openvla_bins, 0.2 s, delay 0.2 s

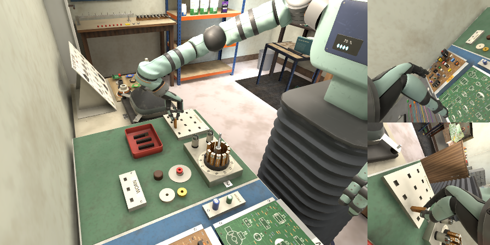R -34 -20 867, 7 97 24, 90 -17 41, 0, tips 12 29 105, 13 47 106, 6 37 59. L 258 91 300, -2 81 59, 90 -24 35, 81, tips 13 10 103, 18 -89 104, 3 -90 105. Base. Camera 562, 2 -81 -59

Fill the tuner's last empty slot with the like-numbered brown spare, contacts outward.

128 107 113 128 129 129 0 128 128 128 128 128 128 128 128 128 128 128 128 128 128 128 255 128 128 128 128 128 128 128 128 128 128 128 128
